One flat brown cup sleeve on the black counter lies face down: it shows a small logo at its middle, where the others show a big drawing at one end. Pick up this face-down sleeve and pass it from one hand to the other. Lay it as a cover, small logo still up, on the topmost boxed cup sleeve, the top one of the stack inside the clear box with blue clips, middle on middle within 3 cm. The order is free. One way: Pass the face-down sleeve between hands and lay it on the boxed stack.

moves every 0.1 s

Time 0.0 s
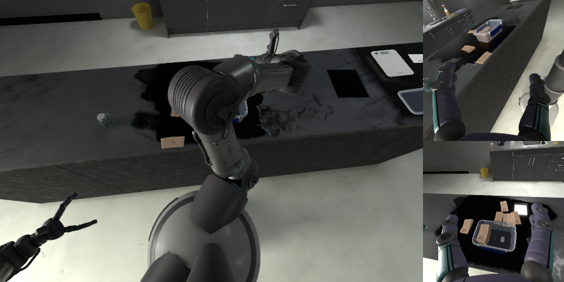C565 R530588358471539588595503530083t500450596i508549597m492549597e497555292 L406640260565532569561531427083t500550596i508451597m492451597e412587209

hold
R497504500502497500500t500504500i500496500m500496500e501501504 L503505501500499496500t500496500i500504500m500504500
R492512500506492499500t500507500i500493500m500493500e502502511 L506513502499497490500t500493500i500507500m500507500
R489519500509489499500t500510500i500490500m500490500e507502515 L509519504498496486500t500490500i500510500m500510500
R488521500510487499500t500505501i500496501m500496501e512502518 L511521505498495484500t500489500i500510500m500510500
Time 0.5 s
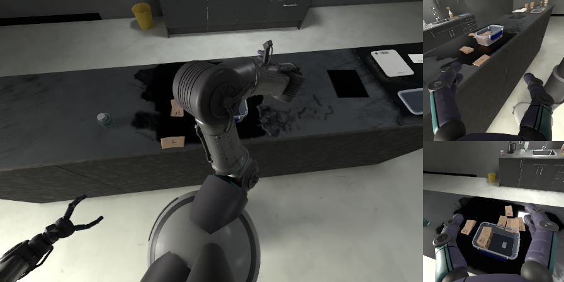C565 R526593358461531587591498542070t500459596i508540597m492540597e499556296 L409646261566523571569519430070t500541596i508460597m492460597e410592210

R487522500511486499500t500518502i500487502m500487502e513505523 L512520506498494483500t500491500i500511500m500511500
R487522500511486499500t500499499i500499499m500499499e514506526 L511519507497494482500t500493500i500511500m500511500
R487523500511486499500t500499499i500500499m500500499e518507524 L510518509496495482500t500495500i500511500m500511500
R486522500511486499500t500504500i500496500m500496500e521508523 L511516511496495483500t500495500i500511500m500511500
R487522500511486499500t500522498i500483500m500483500 L511514512495494484500t500494500i500505500m500505500
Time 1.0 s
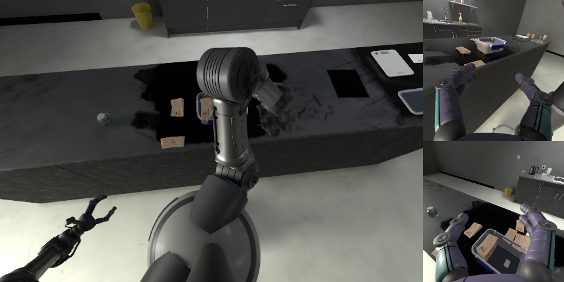C565 R518605358439514578577485563057t500466597i508535598m492535598e508559309 L415656266563506577577490438045t500531596i508475597m492475597e408604213

R487522500511486499500t500501500i500499500m500499500 L510512512495494484500t500493500i500505500m500505500
R486523500511486499500t500491499i500507499m500507499e523514522 L510511513494495483500t500492500i500504500m500504500
R484524500511486499500t500486499e522517521 L510510515494495483500t500502500i500502500m500502500
R481527500511486499500 L509510515494494484500t500491498i500511498m500511498
R476531499510486498500 L509509515493495484500t500498500i500501500m500501500
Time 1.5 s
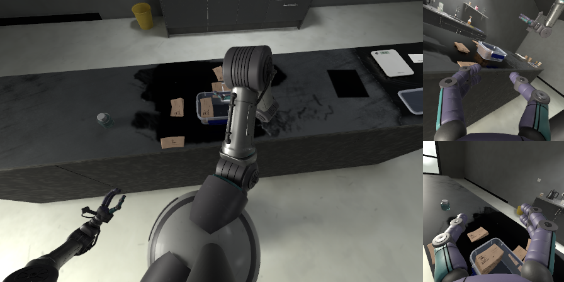C565 R508619358420501561557469576064t500462596i508537597m492537597e519568321 L420661274555496583575459449029t500523596i508483596m492483596e409612217

R472533498508488497500 L509508516493495484500t500497500i500500499m500500499
R468534497506491496500 L510507517493495484500t500499500i500496500m500496500
R465534495502496496500 L510507516493495484500i500498500m500498500
R463533494498501496500 L509506517493495484500
R463529493494505496500 L509506517492495484500
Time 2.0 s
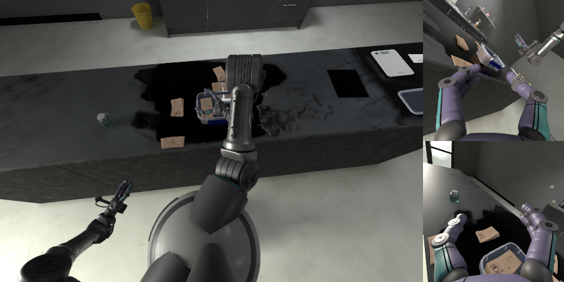C565 R489638355416504554549463579065t500461596i508538597m492538597e520580331 L425665283545493589562431463030t500521596i508480596m492480596e411618222

R463526492490509496500 L509505518492495484500
R466522493489511496500 L509504518493495484500
R470517493489512496500 L509504518492495484500
R473514493488513496500 L509504518492495484500e506503512
R476512494488513497500 L509504519492495484500
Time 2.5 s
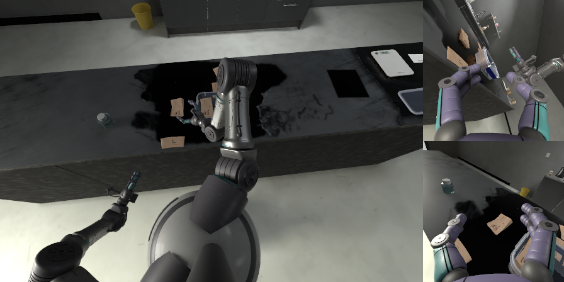C565 R473649352430523568563475573065t500461596i508538597m492538597e516585334 L430668294534494594540411480030t500521596i508480597m492480597e413621227

R477511495489513497500e480505501 L509504519492495485500
R477511495489514497500e475504500 L508504519492495485500
R477511494489514497500e475504499 L508504518492495484500
R477510494489513497500e475503497 L509503518492495484500
R478511495488513497500e475503495 L509503518492496485500
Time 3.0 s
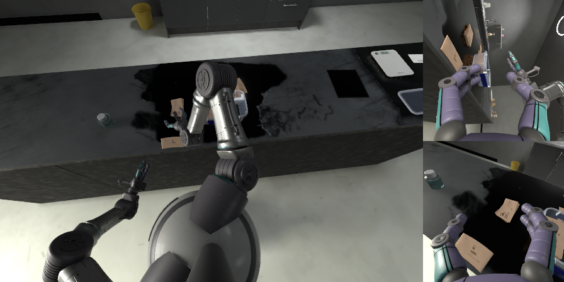C565 R460656349451542576579485560065t500461596i508538597m492538597e503588334 L434670304524501597512401497030t500521596i508480597m492480597e417623232

R478511495488514497500 L508503517493496486500
R478510495489513497500 L505502511495497490500
R480509495490511498500 L502501504
R487507496493508498500
R495503498497504499500
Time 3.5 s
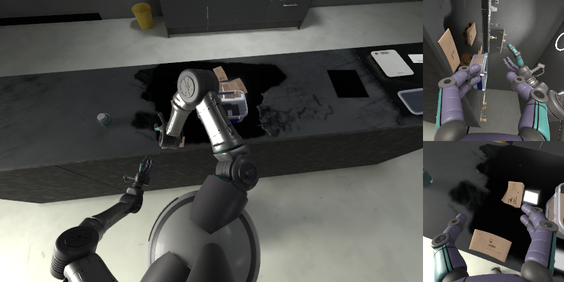C565 R451661347468557576589490545065t500461596i508538597m492538597e492590330 L436671308522504598501400503030t500521596i508480597m492480597e419624235

hold
hold
hold
hold
R500502500 L500502500
R500508500e501508500 L500508500e500508500
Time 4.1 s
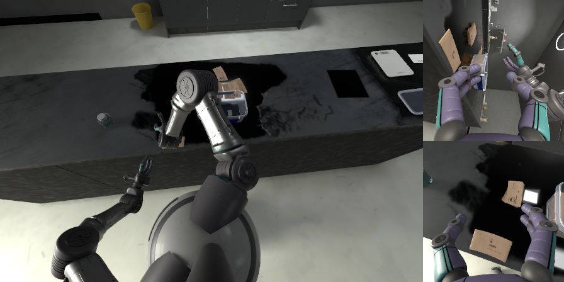C565 R451661347468557576589490545065t500461596i508538597m492538597e491590330 L436672308522504598501400503030t500521596i508480597m492480597e419624235

R500515499e501516500 L500515500e499516500
R501521499e500521500 L500521500e500522500
R500526500e498525501 L500526500e502526501
R500524500e499523500 L501524499e501524500
R501522500e500522500 L501522500e500522500
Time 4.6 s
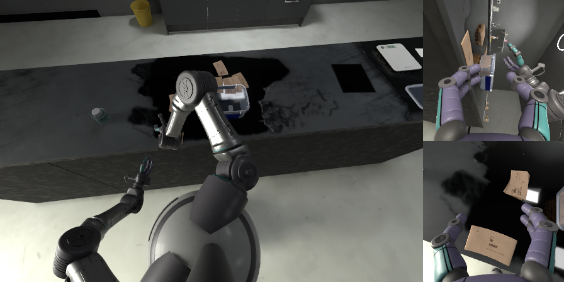C565 R451662347468557576589490545065t500461596i508538597m492538597e491590330 L436673308522504598501400503030t500521596i508480597m492480597e420624235

R501521500e500522500 L500521500e500522500
R500520500e500521500 L500520500e500521500
R500519500e500520500 L500519500e500520500
R500519500e500519500 L500519500e500519500
R500515499e502516500 L500515499e499516500
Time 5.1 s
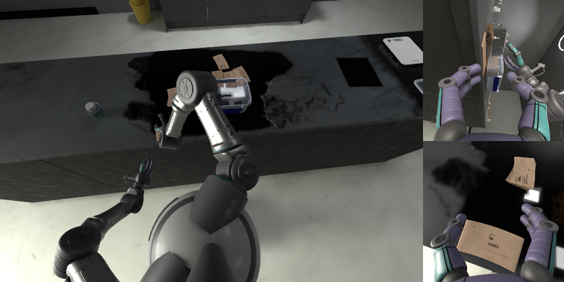C565 R451662347468557576589490545065t500461596i508538597m492538597e491590330 L436673308522504598501400503030t500521596i508480597m492480597e420625235

R500508499e503510499 L500508499e498509500
L500502500
hold
hold
hold
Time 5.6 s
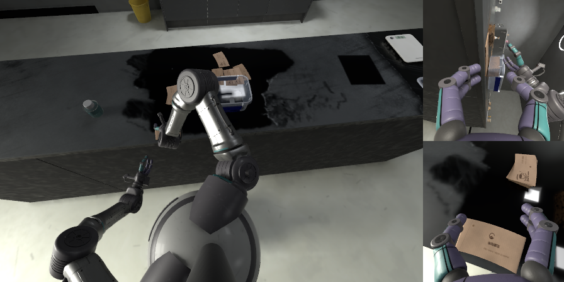C565 R451660346468557576589490545065t500461596i508538597m492538597e492590330 L436671308522504598501400503030t500521596i508480597m492480597e419624235

R500502502t500501500
R498513509t500503500i500497500m500497500
R495523516t500507500i500496500m500496500
R495525515500499500500t500501500i500500499m500500499
R497523510t500501500i500499500m500499500
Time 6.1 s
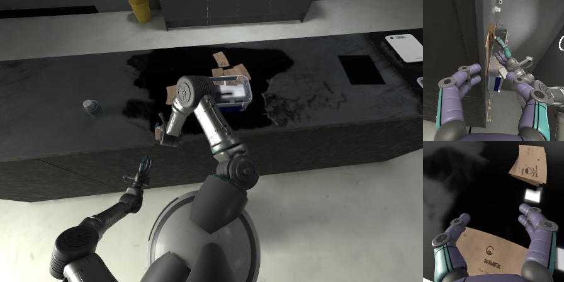C565 R449670352468557575589490545059t500465596i508536597m492536597e490596331 L436671308522504598501400503030t500521596i508480597m492480597e419624235

R499517505t500510500i500491500m500491500
R500511501t500499500i500499500m500499500
hold
hold
R500501500
Rt500497500
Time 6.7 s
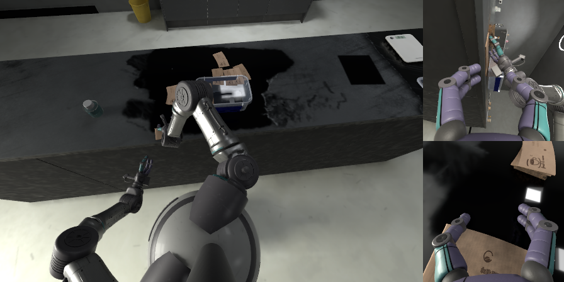C565 R449674353467557575589491545057t500466596i508535597m492535597e488601332 L436671308522504598501400503030t500521596i508480597m492480597e419624235

Rt500497499i500501500m500501500
Rt500496499
R500502500
Rt500496500
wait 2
R499502492500499499500t500496500
R499502485499497499500
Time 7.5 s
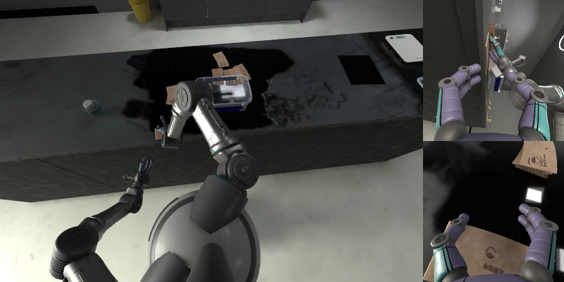C565 R448674351466557575588491546059t500464596i508535597m492535597e488601331 L436671308522504598501400503030t500521596i508480597m492480597e419624235

R499502479498493498500t500496500
R498502476498491498500
R499502479499492498500
R501502484499493498500
R501502490
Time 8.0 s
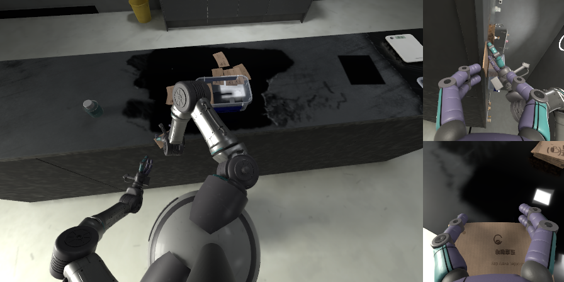C565 R448674341458559569581492557061t500463596i508535597m492536597e487600331 L436671308522504598501400503030t500521596i508480597m492480597e419624235

Rt500498500
hold
hold
R501490501498502502500t500499500 L503502501500501500500
R502478504495506505500 L506505503500503500500
R506474505494508508500t500501500 L509507504500504500500
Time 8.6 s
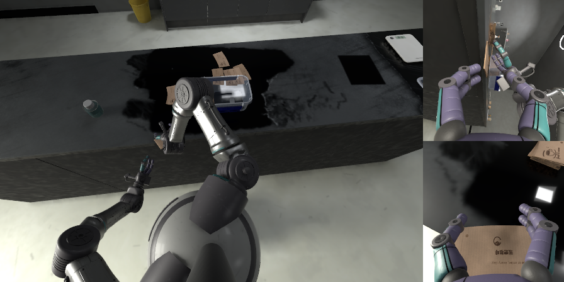C565 R448669342458560568584497554062t500462596i508535597m492536597e490597331 L437672309523504597501400503030t500521596i508480597m492480597e420625236

R510477505494509510500t500502500 L511508505500505500500
R511480506494509511500 L512508509500505500500
R511481506494509511500 L513508512500505500500
R511482504494509510500 L510505513
R511484503495508509500 L506502511500501500500
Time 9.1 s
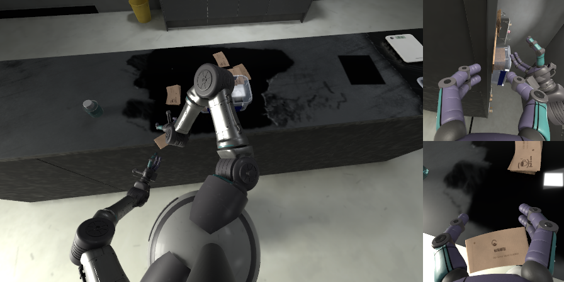C565 R454658344458560568590520538060t500464596i508535597m492536597e504591335 L443676314531503595501400503030t500521596i508480597m492480597e425630240

R507491502497505505500 L503501506
R502497501 L501500502
hold
hold
R502500496499502507500t500501500i500498500m500498500 L502500507t500499500i500501500m500501500
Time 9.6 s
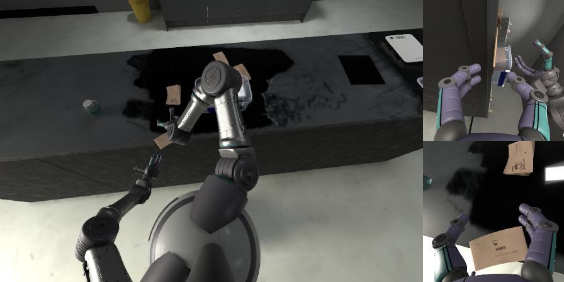C565 R456656345458560568591525534060t500464596i508535597m492536597e507590335 L444676316532503595501400503030t500521596i508480597m492480597e427631241

R505501491498504513500t500505500i500495500m500495500 L505501513t500495500i500505500m500505500
R506501489498504516500t500508500i500492500m500492500 L506502514
R506501488498504517500t500510500i500490500m500489500 L504501512t500495500i500505500m500505500
R506501487498505517500t500508500i500489500m500489500 L503501509t500495500i500505500m500505500
R506501488498505518500t500506500i500495500m500495500 L503501507t500495500i500504500m500504500
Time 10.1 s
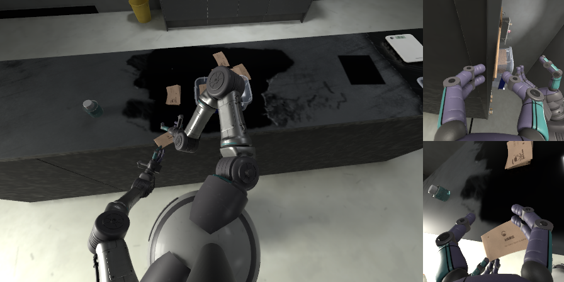C565 R458656339448549570582551525040t500474596i508525597m492525597e510598338 L446677322531503595501400503018t500515596i508486597m492486597e432634245

R506501488498505518500t500505500i500495500m500495500 Lt500495500i500504500m500504500
R506502488497505517500t500500499i500495500m500495500 Lt500495500i500505500m500505500
R506502487497505517500t500504499i500492499m500492499 Lt500495500
R506501487498505518500t500501500i500499500m500499500 Lt500495500i500505500m500505500
R505501487498505518500t500502500i500502500 Lt500495500i500505500m500505500
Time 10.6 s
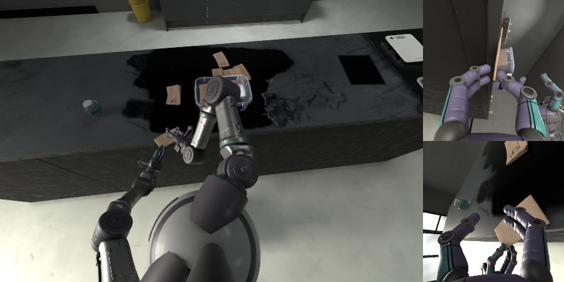C565 R461657333441533574562577515027t500478596i508517596m492517596e508608339 L447677323531503595501400503005t500508596i508492597m492492597e433634245

R505501488498505517500 Lt500495500i500505500m500505500
R505501489498504516500 Lt500496500i500505500m500505500
R505502488498504515500m500501500e504528499 Lt500498499i500502499m500502499
R505502488498504515500e524543497 Lt500493496i500504497m500505497
R506502489498505516500e534549492 Lt500491494i500506496m500506496
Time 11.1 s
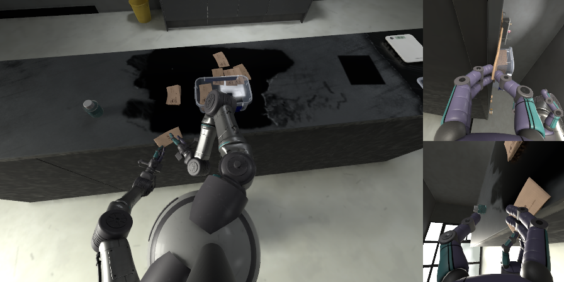C565 R464657326439518577536593506030t500479596i508520597m492520597e510623338 L447677323531503595501400503000t500505596i508495597m492494597e434634245

R507501489499505517500e530545487 Lt500491495i500506497m500506497
R506501488499505517500e522539484 Lm500507497
R505501488498505517500e517533483
R505502488498504517500e513528483
R504502491499503512500e508519487
